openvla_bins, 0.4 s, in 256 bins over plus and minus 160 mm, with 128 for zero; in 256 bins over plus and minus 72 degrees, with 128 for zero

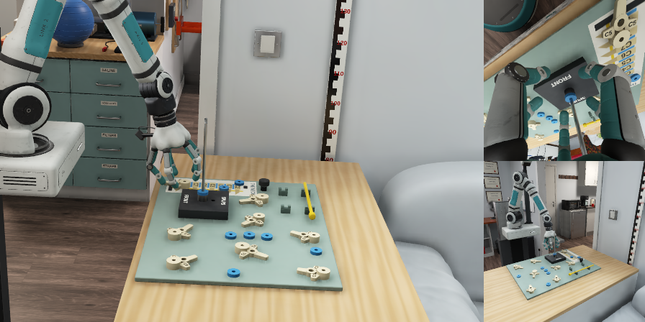R -165 38 1875, 21 91 35, 97 -23 2, 81, tips 0 -48 147, 46 -15 147, 29 39 147, -29 39 147, -46 -15 147. Base. Camera 802, 6 -94 -35

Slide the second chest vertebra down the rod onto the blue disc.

115 119 138 126 111 135 130 128 128 128 128 128 128 128 128 128 128 128 128 128 128 128 128 128 128
